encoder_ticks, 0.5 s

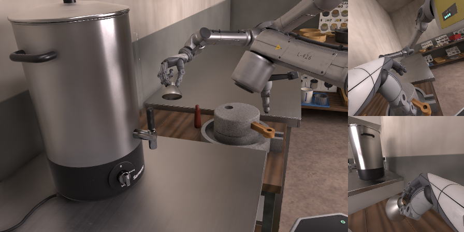R joints 19 50 -15 92 91 -41 1, 684 -339 969, 12 67 -73, 95 14 28, 22, tips 15 30 134, 26 68 135, 7 70 135, -11 46 60. L joints 53 50 -59 114 127 -52 -47, 443 14 1035, -38 -38 -85, 14 88 -46, 96, tips 9 5 134, 26 -107 135, 7 -107 135, -11 -44 71. Torso joints 829. Base. Camera 787 820 1366, -8 -90 -42, -99 11 -5
2266,2621,1882,3090,3085,1581,2057,22,15,30,134,26,68,135,7,70,135,-11,46,60,2652,2622,1382,3347,3495,1461,1511,96,9,5,134,26,-107,135,7,-107,135,-11,-44,71,829,0,0,2048

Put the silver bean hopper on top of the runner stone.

2138,2550,1990,3215,3230,1630,2047,7,15,47,130,24,60,133,7,62,133,-11,45,61,2582,2602,1462,3292,3601,1541,1513,96,9,5,134,26,-107,135,7,-107,135,-11,-44,70,829,0,0,2048
